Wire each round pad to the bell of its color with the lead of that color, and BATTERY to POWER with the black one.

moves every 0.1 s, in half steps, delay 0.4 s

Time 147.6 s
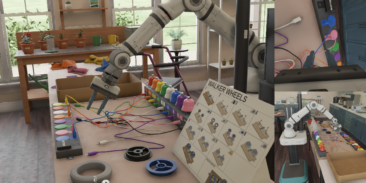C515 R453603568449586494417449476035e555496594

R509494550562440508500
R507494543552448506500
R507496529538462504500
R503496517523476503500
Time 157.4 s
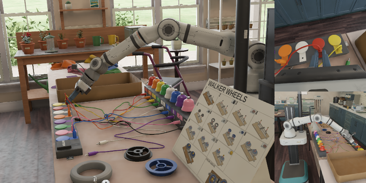C515 R411614635431572491487500599011e534530630

hold
R502518501
R502526501499500497500
R502532501
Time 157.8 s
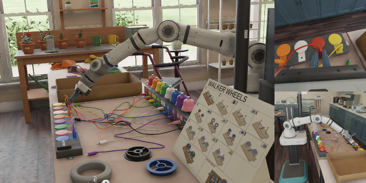C515 R411616635431572491487500599011e534531630

R502536501500500496500
R503536499
hold
hold
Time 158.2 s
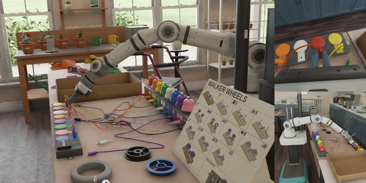C515 R411617635431571491487500599011e534532630

hold
R503530497499498497500
R504528500498498504500
R505526498498500505500
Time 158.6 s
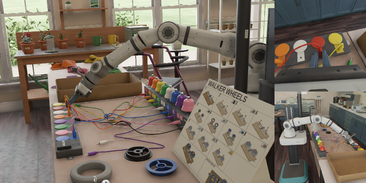C515 R411618635430571491487500599011e533533630

R506526501499500506500
hold
R506524501
hold
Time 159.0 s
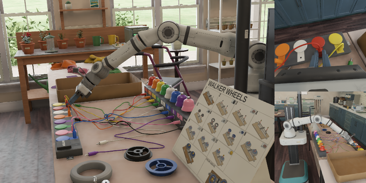C515 R411618635427568490487500599011e534532630

hold
R508532501
R508540501501500494500
R508540501
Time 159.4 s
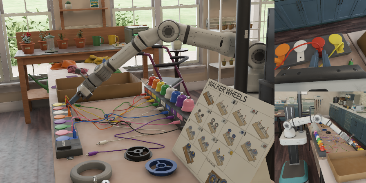C515 R411618635425565490486500599011e534531630

hold
hold
R508526501
R508514501500502496500
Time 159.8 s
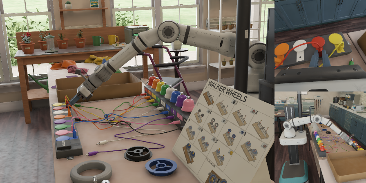C515 R411619635425565490486500599011e534532630

R508506501
R508500501501500498500
R506498501
R506498501
hold
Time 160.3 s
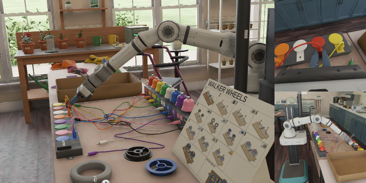C515 R411619635425565490487500599011e534531630

hold
R506498501498500499510
hold
hold
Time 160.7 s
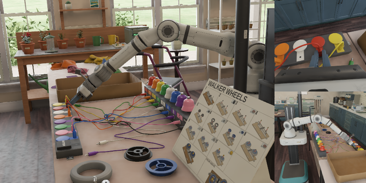C515 R411619635425566490487500599011e534531630

hold
hold
hold
hold
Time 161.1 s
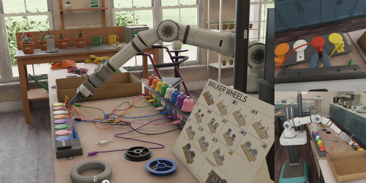C515 R412618635425566490487501599020e534530630

R508490501
R519478502504498500500
R537456505513488499500
R550444507527478499513
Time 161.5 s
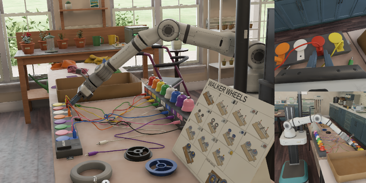C515 R412618635425566490487501599021e534530630

R547446512545462498500
R537458514563448497500
R522478520571440497500
R509490524576436496500
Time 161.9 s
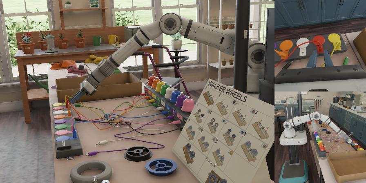C515 R419610637426567490479491597021e539518631

R501498527578436493500
R498498530578438493500
R500496530578438493500
R500496530580438492500
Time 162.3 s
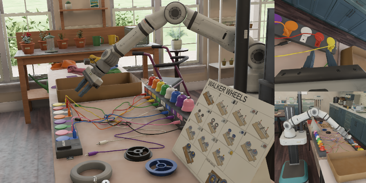C515 R424604641431572494442450564034e542512631

R500496530579438489500
R500496530579438489500
R499494532578438486500
R498494530579440485500
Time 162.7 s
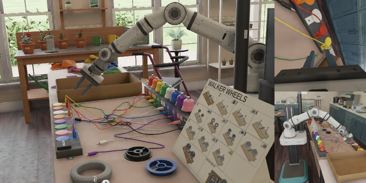C515 R424604647435576506424435497034e542512631

R497494527575442485500
R497494523566448485500
R498494519549462489500
R500498511530476491500
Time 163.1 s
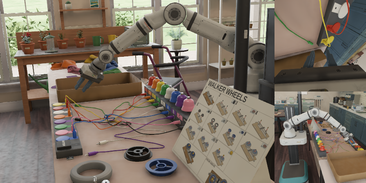C515 R423603653437575520436464432034e541513630

R500498504515490496500
R499498502504498500500
hold
hold
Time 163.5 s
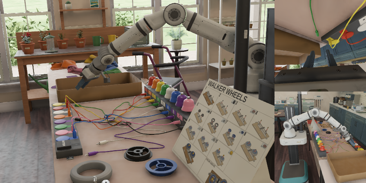C515 R423602657436571527459498409034e541513629

R497514503500500500490
R493530506
R487556510
R483574510
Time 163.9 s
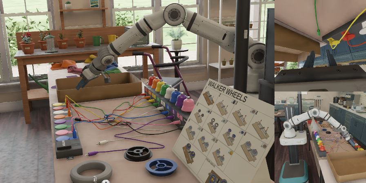C515 R423602657435571528460500408034e541513629

R481584509
R482580507500498500500
R487556505
R492530503
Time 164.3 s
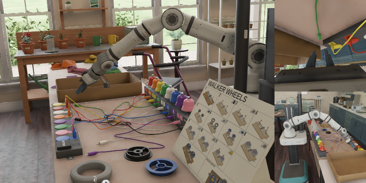C515 R420612659436571528460501408024e537522631

R496512500
R497506501
R500504500
hold
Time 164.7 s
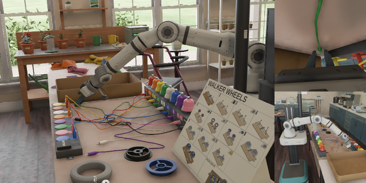C515 R418625660435571528461501408024e534533632

hold
R500502500500500500476
hold
hold
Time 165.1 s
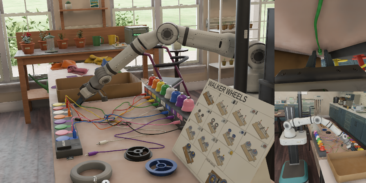C515 R417626660435571527461500408024e533534632

hold
hold
hold
hold
hold
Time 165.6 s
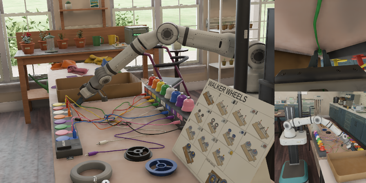C515 R417626660435571527461500408011e533534632

R505490502
R509474504498502499500
R515444505493508501500
R525422502485514504500
R532414492468526508500
R535418476454538510500
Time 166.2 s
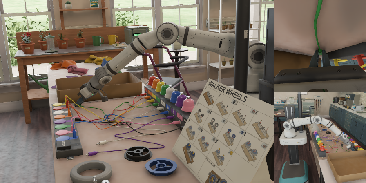C515 R418625660435571527461500408011e534531632

R535440446446542509500
R535462417440544506500
R530484397437544505500
R528496388436542502500
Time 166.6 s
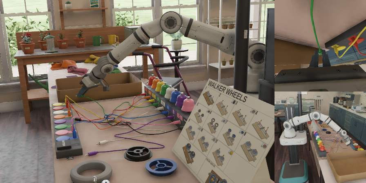C515 R423609660436573525448483416011e541515632

R528502383437542498500
R528500383438542497500
R528500383438542497500
R525500384437542494500
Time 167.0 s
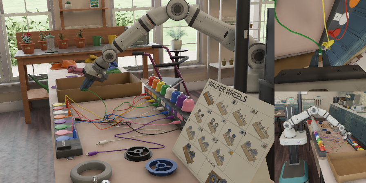C515 R430602642439578512427450452011e545505625

R525500384436542491500
R525498384439542490500
R525496384439542489500
R522498385438542486500
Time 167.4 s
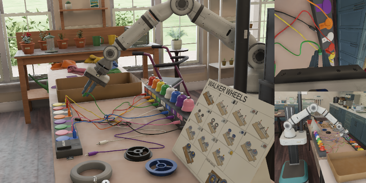C515 R436602617442581495419442503011e548501618

R501496393440542487500
R479496405442542487500
R452502426451538487500
R434512451463532490500
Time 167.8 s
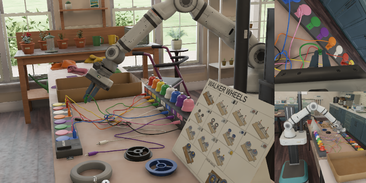C515 R442601592443579477424460551011e550499610

R442530472476520494500
R462544487490510498500
R482542496
R494530499
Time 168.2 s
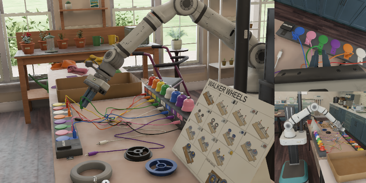C515 R436602574442574465442493581011e545507605

R499514502
R501506503500500500500
hold
hold
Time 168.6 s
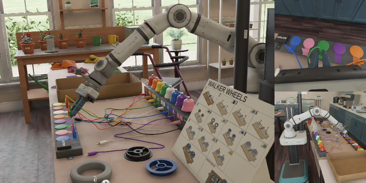C515 R429610571441572464448500585011e540516604

R500508500
R500518500
R500522500
R500520500
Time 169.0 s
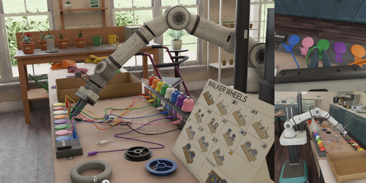C515 R429611571441572464448500585011e540516604

R500520500
R500524500
R500530500501500498500
R500532500502500496500
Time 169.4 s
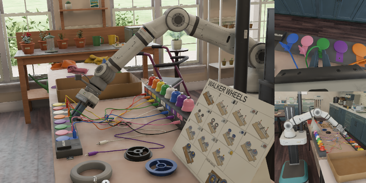C515 R429615571441572464448500585011e539518604

R500532500
R500526500
hold
hold
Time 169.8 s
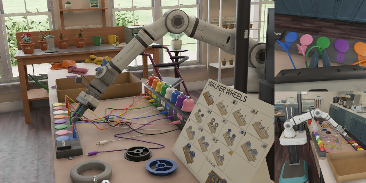C515 R429617571441572464448500585011e538520604

R500516500
R500510500501500498500
R500504500
R500498500
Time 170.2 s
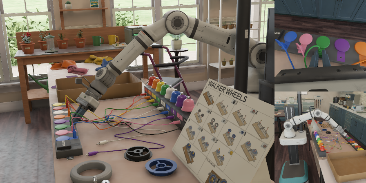C515 R429618571441572463448500585011e538521604

hold
R500498500500500500500
hold
hold
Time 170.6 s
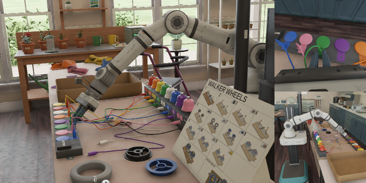C515 R429618571441572464448500585011e538520604

hold
hold
hold
R500496500
hold
hold
R500496500500500500510
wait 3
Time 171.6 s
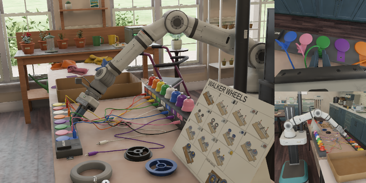C515 R429618571441572464448500585011e538520604

hold
hold
hold
hold
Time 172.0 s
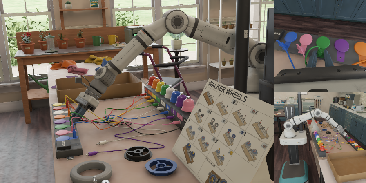C515 R429617571441572464448500585021e538520604

hold
R502502501
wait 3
R507490503
R516478509498502499500
R530458516489510495500
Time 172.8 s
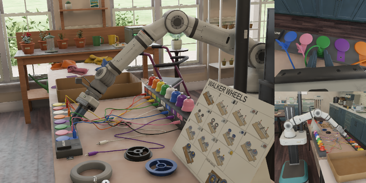C515 R429618572441572464448500585021e538520604

R544446519479522488513
R552446510466540478500
R553456495454554471500
R545474476444562464500
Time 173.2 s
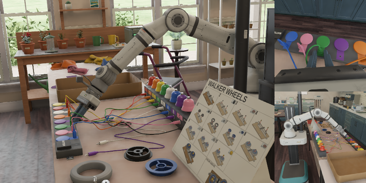C515 R431615573441572464449502586021e541514605

R540488465441564461500
R536496459442566459500
R535496456442566459500
R535498456440566458500
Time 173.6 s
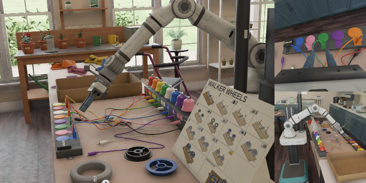C515 R442604574441572463482533593034e548502605

R534498458440566458500
R534498458442566459500
R534498458444566458500
R535498456445564456500
